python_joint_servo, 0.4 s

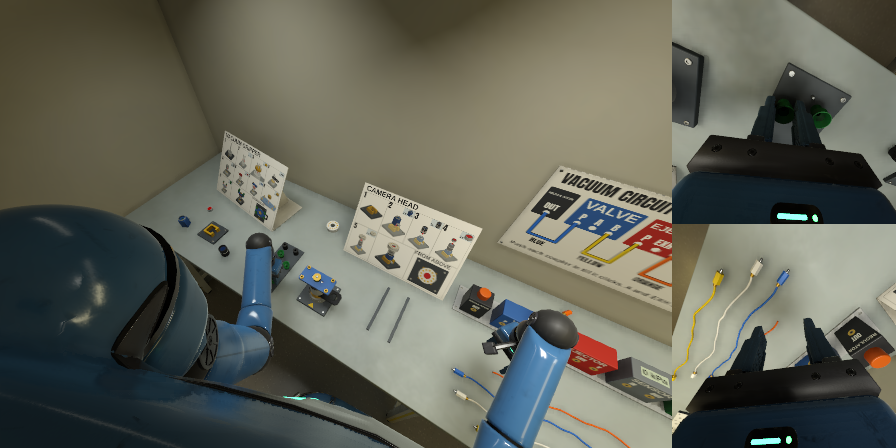R joints 10 3 110 0 -113 35, 436 -278 162, 0 0 -100, 71 70 0, 54. L joints 35 8 80 0 -88 -25, 411 447 33, 0 0 -100, -18 98 0, 26. Torso joints 845. Base. Camera 99 34 916, 57 28 -77, 44 -90 0
right.servo_j([0.173, 0.047, 1.917, 0.000, -1.964, 0.619])
right.gripper.move(0.054)
left.servo_j([0.610, 0.143, 1.393, -0.002, -1.537, -0.431])
left.gripper.move(0.026)
torso.move(0.845)
base.move(0.000, 0.000, 0.000)

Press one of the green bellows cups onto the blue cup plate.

right.servo_j([0.174, 0.047, 1.917, 0.000, -1.964, 0.618])
left.servo_j([0.538, 0.102, 1.660, -0.002, -1.759, -0.459])
left.gripper.move(0.000)
